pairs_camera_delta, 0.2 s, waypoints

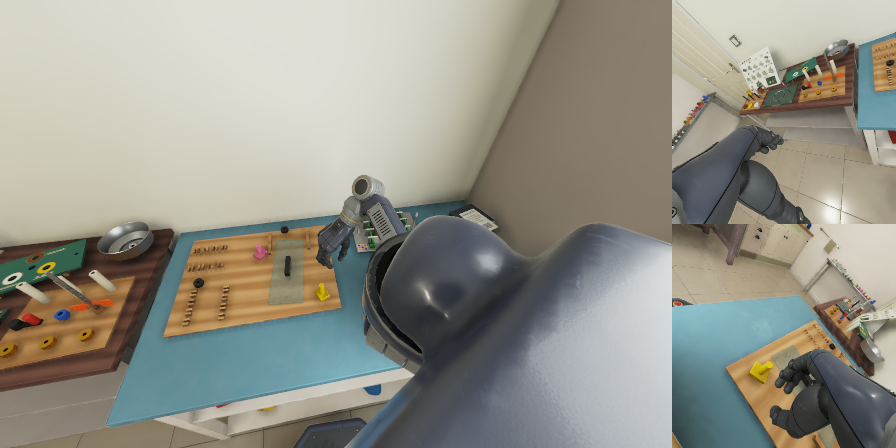R -4 109 725, 0 71 70, -84 38 -38, 23, tips 15 28 124, 24 66 126, 6 66 125, -10 40 66, -21 39 60. L -497 363 83, 0 72 70, 79 43 -45, 96, tips 15 12 123, 21 -106 124, 4 -106 125, -13 -107 122, -28 -104 102. Base. Head -52 44. Camera 693, 0 -72 -70

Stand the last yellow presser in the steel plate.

R: position x=-36 y=+47 z=-24 rotation rx=-0.7 ry=-11.3 rz=-10.7 grip=+1 thumb thumb_x=+0 thumb_y=+0 thumb_z=+0 index index_x=+0 index_y=+0 index_z=+0 middle middle_x=+0 middle_y=+0 middle_z=+0 ring ring_x=+0 ring_y=+0 ring_z=+0 little little_x=+1 little_y=+0 little_z=-1 | L: position x=+0 y=+0 z=+0 rotation rx=+0.0 ry=+0.0 rz=+0.0 | base forward=+0 left=+0 turn_left=+0.0
